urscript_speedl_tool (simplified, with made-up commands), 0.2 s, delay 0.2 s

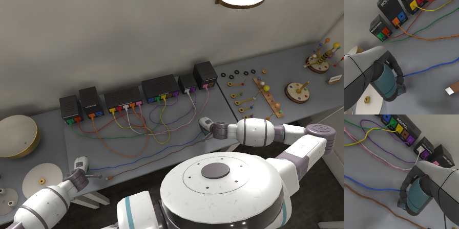R 291 1241 545, 12 99 -2, -37 6 93, 0, tips 24 47 133, 27 68 135, 9 54 87. L -400 1239 279, -8 99 -9, 35 -6 -94, 0, tips 24 -47 133, 28 -68 135, 9 -55 86. Base. Camera 1269, 6 88 47, 100 -7 0

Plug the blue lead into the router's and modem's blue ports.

right: speedl(in_tool([0.107, 0.165, -0.034, -0.11, -0.02, -0.72]), a=5)
right: rq_move(255)
right: set_thumb([0.000, 0.000, 0.000])
right: set_index([0.000, 0.000, 0.000])
right: set_middle([0.000, 0.000, 0.000])
left: speedl(in_tool([0.039, -0.157, -0.019, 0.08, -0.02, 0.71]), a=5)
left: rq_move(255)
left: set_thumb([0.001, -0.007, -0.002])
left: set_index([0.000, 0.005, -0.002])
left: set_middle([0.000, -0.002, -0.007])
set_base([0.000, 0.000, 0.00])
